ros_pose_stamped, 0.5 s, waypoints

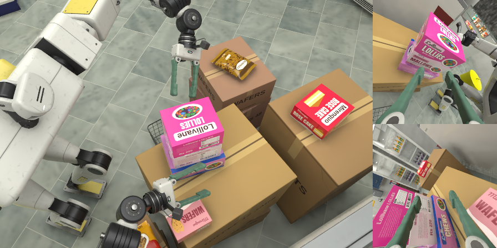R 677 68 690, 63 69 -34, 33 -64 -69, 79. L 536 340 754, 15 -83 -54, -74 -46 50, 60. Camera 747 -254 1582, -17 49 -86, 96 28 -3
right_pose: {position: {x: 0.6775, y: 0.0677, z: 0.6901}, orientation: {x: -0.819, y: -0.004, z: -0.389, w: 0.423}}
right_gripper: {position: 0.0785}
left_pose: {position: {x: 0.5359, y: 0.3398, z: 0.7540}, orientation: {x: 0.816, y: -0.325, z: 0.254, w: 0.406}}
left_gripper: {position: 0.0598}

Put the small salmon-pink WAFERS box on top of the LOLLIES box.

right_pose: {position: {x: 0.6849, y: 0.0459, z: 0.6734}, orientation: {x: -0.849, y: -0.153, z: -0.393, w: 0.319}}
right_gripper: {position: 0.1203}
left_pose: {position: {x: 0.5314, y: 0.3525, z: 0.7537}, orientation: {x: 0.819, y: -0.322, z: 0.242, w: 0.408}}
